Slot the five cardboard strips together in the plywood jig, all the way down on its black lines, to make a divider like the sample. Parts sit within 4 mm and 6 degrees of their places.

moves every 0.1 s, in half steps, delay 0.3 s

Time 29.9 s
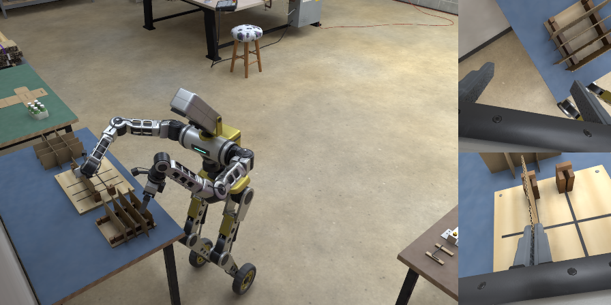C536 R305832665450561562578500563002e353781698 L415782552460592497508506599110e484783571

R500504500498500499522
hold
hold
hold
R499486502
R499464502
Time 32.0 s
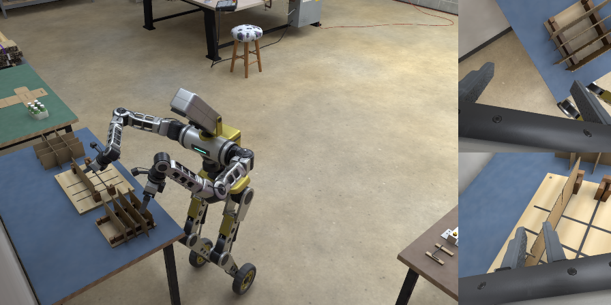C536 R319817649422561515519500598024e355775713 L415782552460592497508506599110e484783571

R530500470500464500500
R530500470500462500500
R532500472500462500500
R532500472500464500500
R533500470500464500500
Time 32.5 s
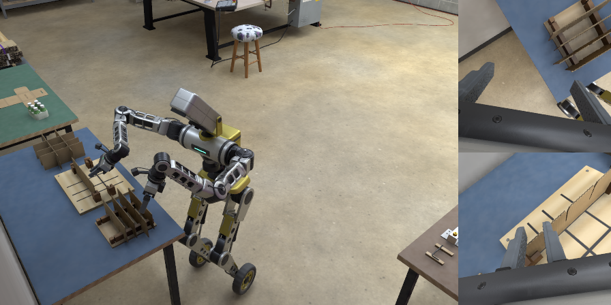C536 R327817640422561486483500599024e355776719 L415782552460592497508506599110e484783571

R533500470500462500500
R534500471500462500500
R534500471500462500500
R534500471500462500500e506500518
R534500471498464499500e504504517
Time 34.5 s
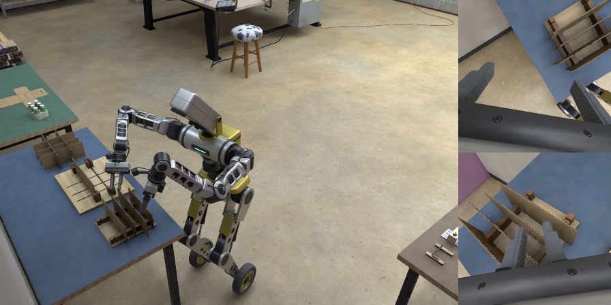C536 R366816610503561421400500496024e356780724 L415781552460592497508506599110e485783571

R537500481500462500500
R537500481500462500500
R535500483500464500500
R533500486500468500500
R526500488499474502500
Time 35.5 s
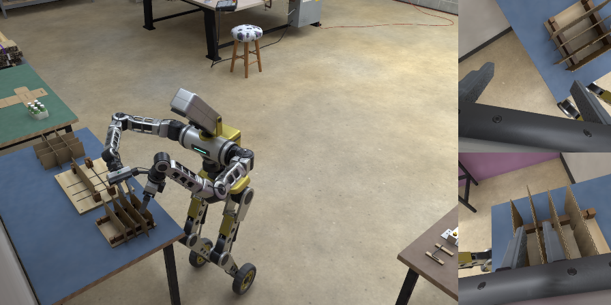C536 R384816600549560437422500438024e353780706 L415782552460592497508506599110e484783571

R500522500
R500544500
R500560500
R498564499
R498556499
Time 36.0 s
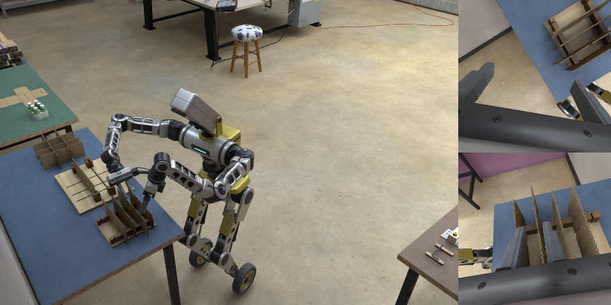C536 R384820600550560438423500437024e353782706 L415781552460592497508506599110e484783571

R500540500e499508494
R500522500
hold
hold
R500498500500500500476
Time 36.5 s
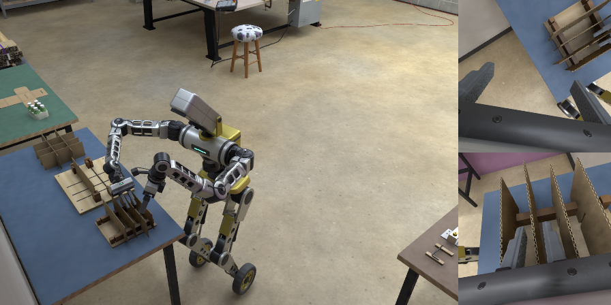C536 R384834600550560438423500437024e352787704 L415781552460592497508506599110e484783571

hold
hold
hold
hold
hold
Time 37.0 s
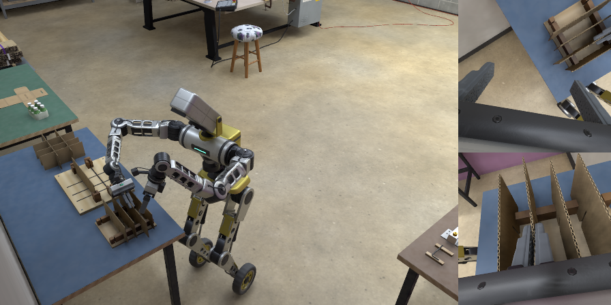C536 R384834600550560438423500437002e352787704 L415782552460592497508506599110e484783571

R500478500
R499452502
R499428502
R499414502
R492406509
R482408522
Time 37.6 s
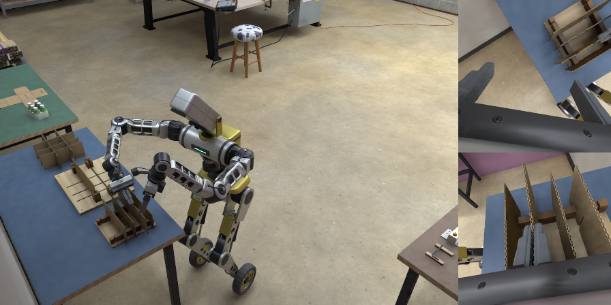C536 R384824600550560438422500437002e353783706 L415782552460592497508506599110e484783571

R465422541e506478539
R451444558502500501500
R440468569
R436488574
R434498576
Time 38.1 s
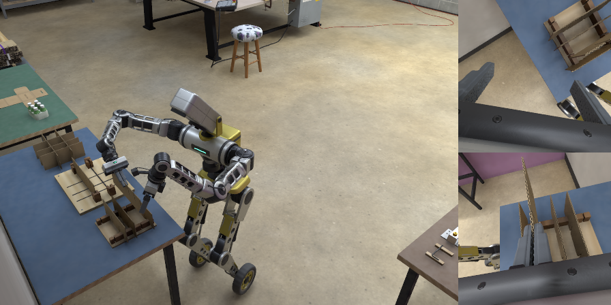C536 R377802609550561438422500437002e354777714 L415781552460592497508506599110e484783571

R433502577503500500500
R435502578
R433502577502500501500
R433504577
R433502577503500503500
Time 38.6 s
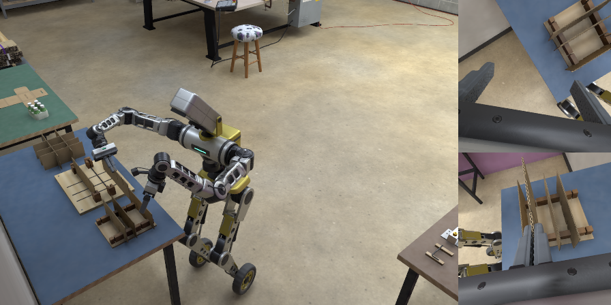C536 R359800630550561439422500437002e357783729 L415782552460592497508506599110e484783571

R434502576
R434502576
R433502577
R433504577502500501500
R436514574
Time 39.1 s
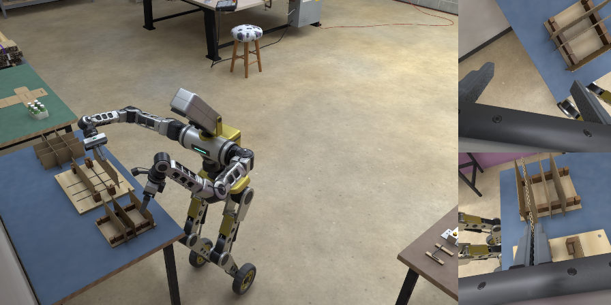C536 R341800652549563439422500437002e361787737 L415782552460592497508506599110e485783571

R442528566
R455548548503500503500
R472566531
R486560514
R495544503500500500500
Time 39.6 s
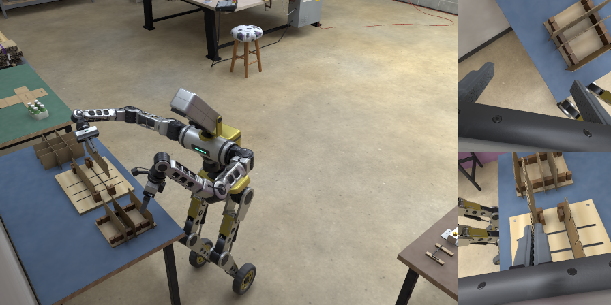C536 R325806671548563440422500437002e361788737 L415781552460592497508506599110e484783571

R500522500
R500506500
R500500500
hold
R500502500
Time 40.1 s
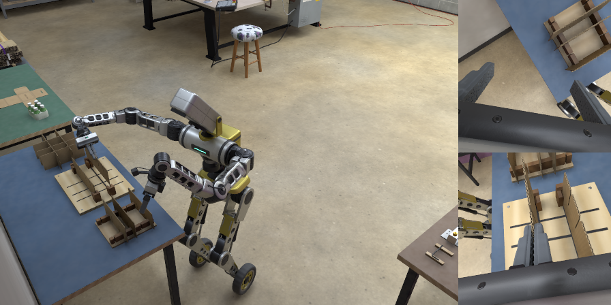C536 R323816673548564440422500437002e361789738 L415781552460592497508506599110e484783571

R501508498
R501514498
R501518498
R501518498
R501514498
R503514497
R501516498
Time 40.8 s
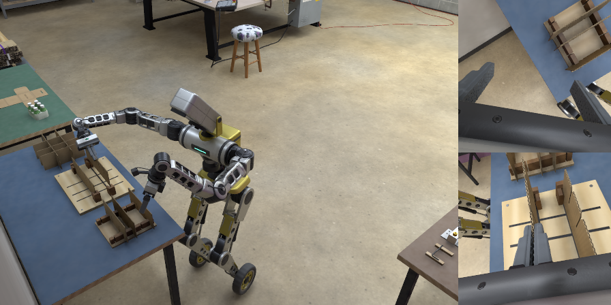C536 R324819673548564440422500437002e361790739 L415782552460592497508506599110e484783571

R501518498
R500526500497500497500
R499534502495500496500
R497538500
R497534500498500499500
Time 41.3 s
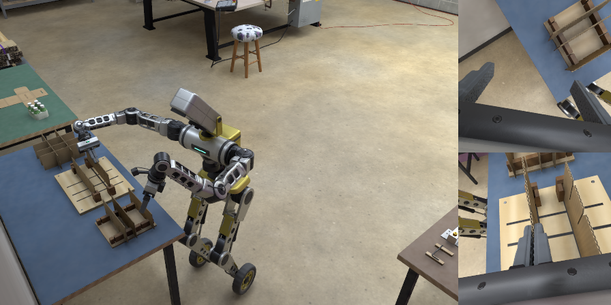C536 R324824673548563440422500437002e361790739 L415781552460592497508506599110e484783571

R499522502498500499500
R500512500
R500506500
hold
hold
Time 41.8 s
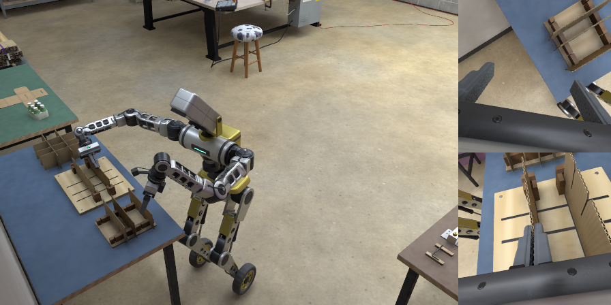C536 R323832674550560438422500437002e361791738 L415782552460592497508506599110e484783571

R500506500501500498522
hold
R500502500500500500500
hold
R500490500
R500468500
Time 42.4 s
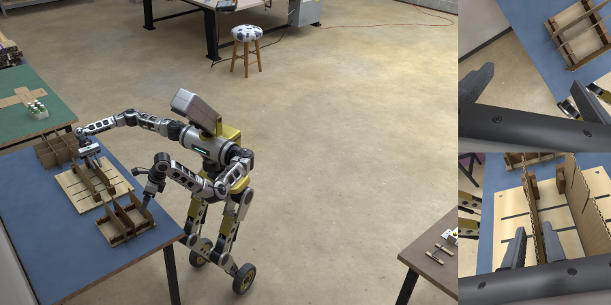C536 R323832674550561438422500437024e361791738 L415782552460592497508506599110e485783571

R505444494
R517428486
R535440467
R556470448
R569490435500500500500
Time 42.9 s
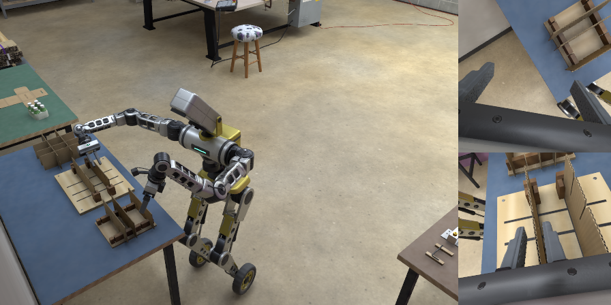C536 R324823672550560438422500437024e362790739 L415781552460592497508506599110e484783571

R575500432
R575502432500500500500
R573502431
R573504431
R573504431
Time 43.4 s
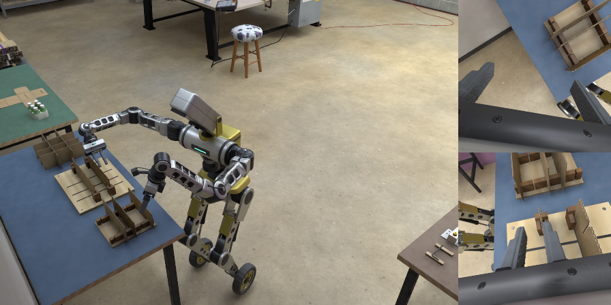C536 R341817657550561438422500437024e363790742 L415781552460592497508506599110e484783571

R573502431
R573502431
R575502432500500500500e483488465 Le499500502
R575502432
R572502432
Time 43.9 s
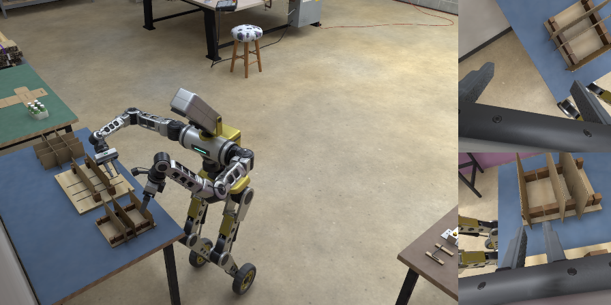C536 R361818637550561439422500437024e360790736 L415781552460592497508506599110e484783571

R572504432500500500500
R571502434
R567502439
R555502450e491482445
R541502464
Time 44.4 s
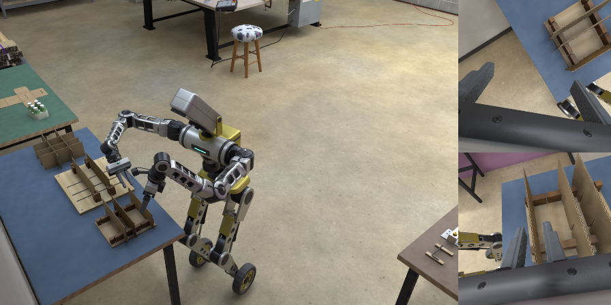C536 R382819618550562439422500437024e355787722 L415781552460592497508506599110e484783571

R524498478
R508500491
hold
hold
hold
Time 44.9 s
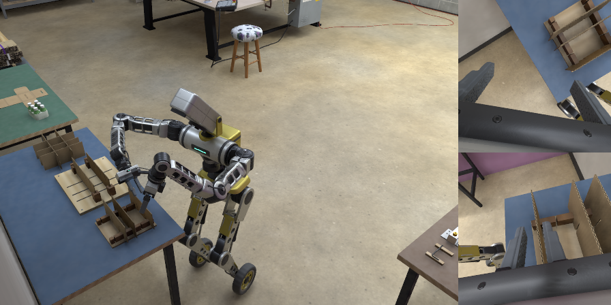C536 R393819607550561439422500437024e353784711 L415782552460592497508506599110e484783571

R499518502
R499538502
R500550500
R500554500
R500546500
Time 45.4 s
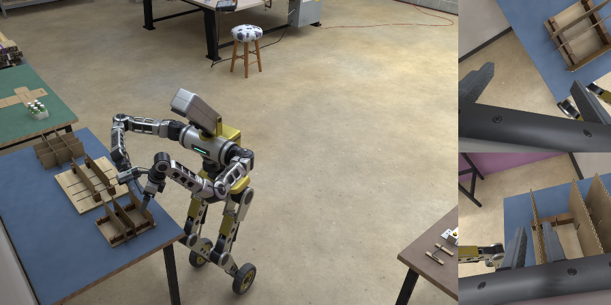C536 R393823607550561439422500437024e353785712 L415781552460592497508506599110e484783571

R500534500
R500518500
hold
hold
R500500500500500500476
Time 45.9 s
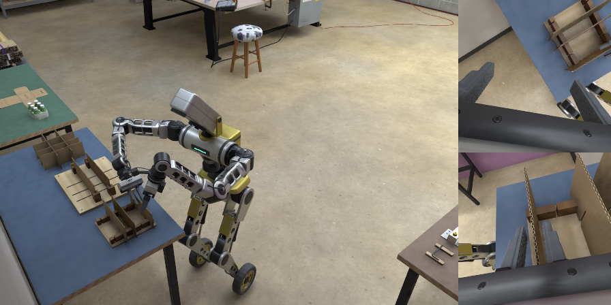C536 R393834607550561439422500437024e353789711 L415782552460592497508506599110e484783571

hold
hold
hold
hold
hold
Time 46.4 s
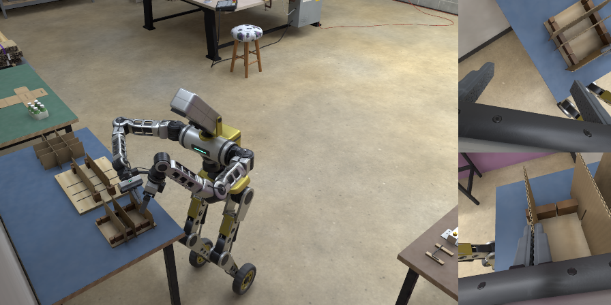C536 R393834607550561439422500437002e353789711 L415782552460592497508506599110e484783571

R500476500
R500450500
R500424500
R499406502e503464505
R495398503500504500500
R486400507500510500500
R472416515500520500500
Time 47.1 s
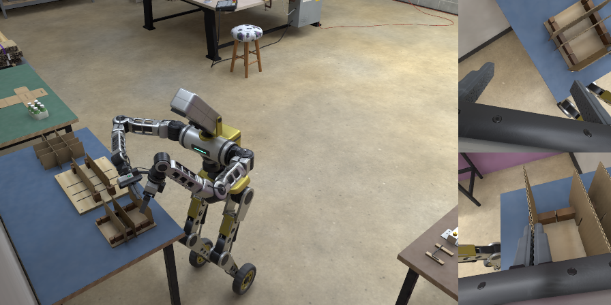C536 R393821607550561439422500437002e353784712 L415782552460592497508506599110e484783571

R457436524500530500500
R449464527500534500500
R447488529500536500500
R447498529500536500500
R446500530500536500500
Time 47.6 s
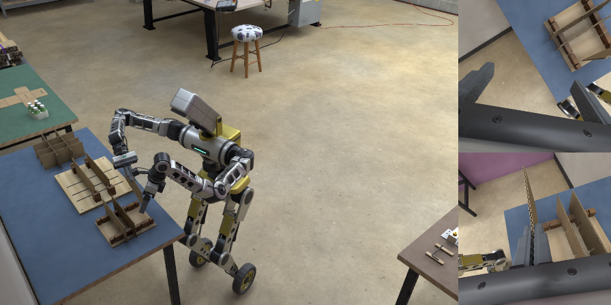C536 R385798611537561430412500453002e355779721 L415782552460592497508506599110e484783571

R446502530500536500500
R446502530500536500500
R446500530500536500500
R447500532500536500500
R446500533500536500500
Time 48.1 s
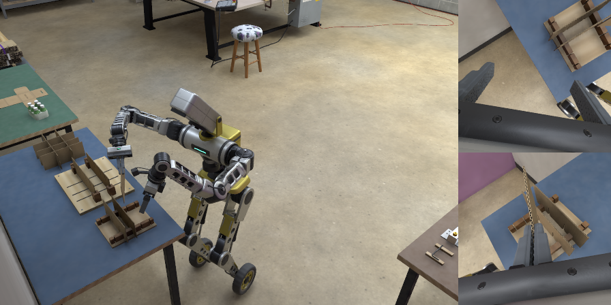C536 R370798620511561422401500486002e359784734 L415782552460592497508506599110e484783571

R446500533500536500500
R446500533500538500500
R446500533500538500500
R445500535500536500500
R446500536500536500500
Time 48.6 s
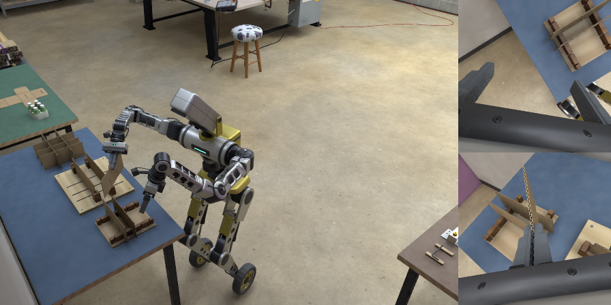C536 R355798629484561422402500521002e363788741 L415781552460592497508506599110e484783571

R446500536502536501500
R446500536503536500500
R446500536501538498500
R448502537500536500500
R452510536499534502500
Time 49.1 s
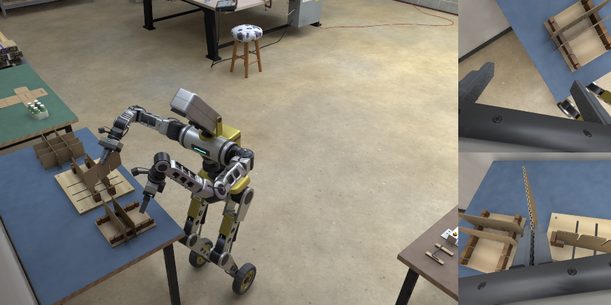C536 R340798640458561433415500553002e365790744 L415781552460592497508506599110e484783571

R459520531500530500500
R475530518500518500500
R489534507
R499522502500502500500
R503508500
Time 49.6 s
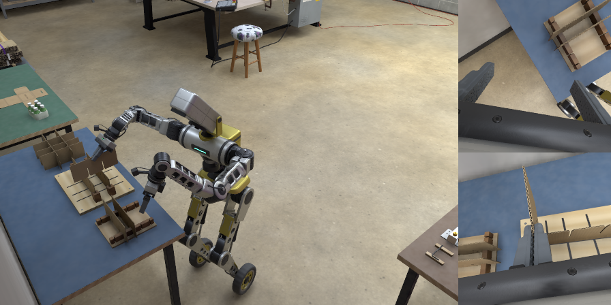C536 R328801649440561449436500577002e366791745 L415781552460592497508506599110e484783571

hold
hold
R500506500
R500516500502498501500
R500528500
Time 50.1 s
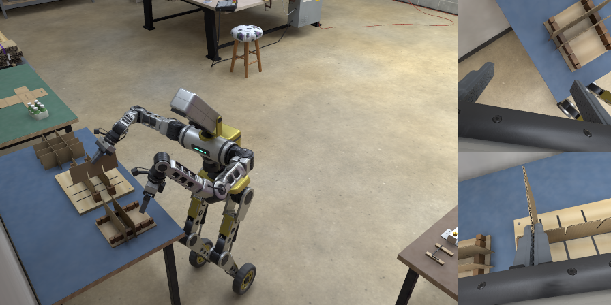C536 R327805649439561450437500578002e366791746 L415782552460592497508506599110e484783571

R500538500500500500500
R500546500
R500548500
R500546500
R500544500
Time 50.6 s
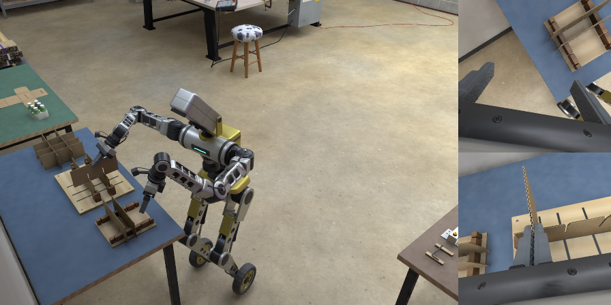C536 R327812649439561450437500578002e367792748 L415782552460592497508506599110e484783571

R500546500
R500546500
R500544500
R500538500
R500526500
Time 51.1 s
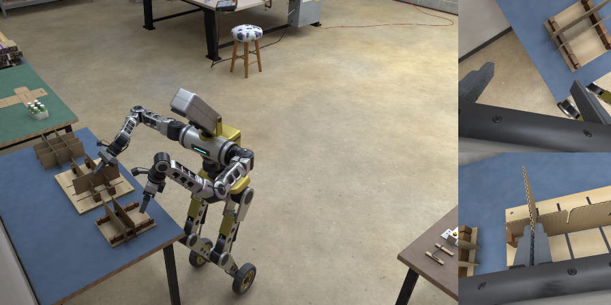C536 R327825649439561450437500578002e368793749 L415781552460592497508506599110e484783571

R500516500
hold
hold
hold
R500506500500500500522
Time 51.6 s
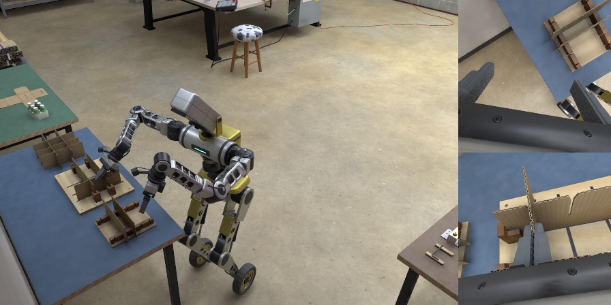C536 R327832649438561450437500578002e368793748 L416781552460592497508506599110e484783571

hold
R500504500
hold
R499490502
R499466502
R504440493499496502500
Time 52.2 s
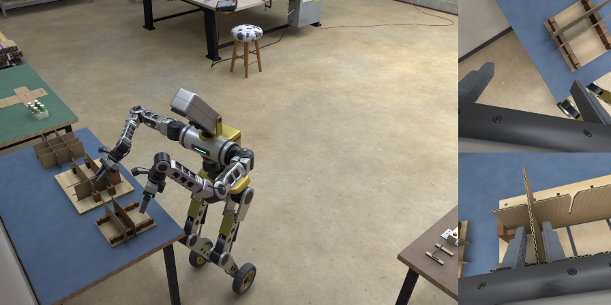C536 R327833649439562450437500578024e368793748 L415782552460592497508506599110e484783571

R513426482500488500500
R523438470500478500500
R533470457499468502500
R538494451499464502500
R539500450500462500500
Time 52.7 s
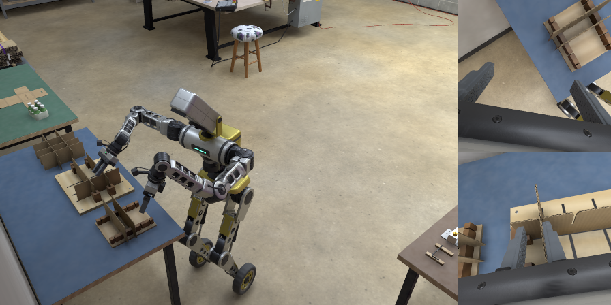C536 R330818646444562445430500571024e367792748 L415781552460592497508506599110e484783571

R539502450500462500500
R541502451498462499500
R541500451498462499500
R540500452499464502500
R541502454499464502500
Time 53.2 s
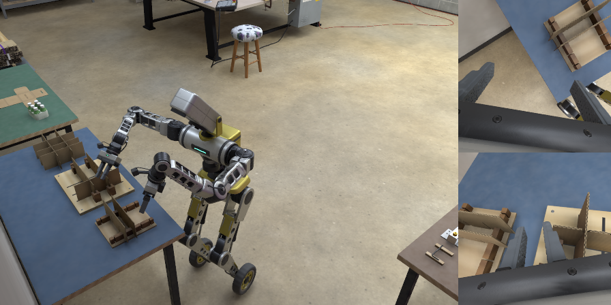C536 R341818632467561428409500542024e364790743 L415781552460592497508506599110e484783571

R543500452500462500500
R541500454500462500500e482484462 Le499500502
R541500454498462499500
R540498455497462500500
R541504456500462500500
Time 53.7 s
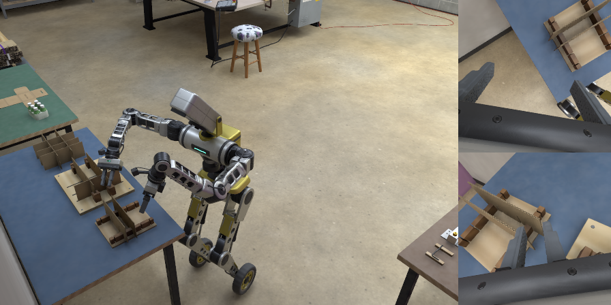C536 R352818618494561421400500507024e359788734 L415781552460592497508506599110e484783571

R543500455500462500500
R543500455500462500500
R541500456499462502500
R542502459497462500500
R540502461498464499500
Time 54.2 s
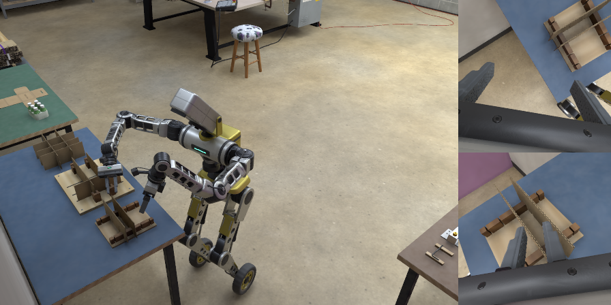C536 R363818605523560424404500471024e354786719 L415781552460592497508506599110e484783571

R536502463500466500500
R530500467500472500500
R522500477500480500500
R513500487500488500500
R507500495500494500500
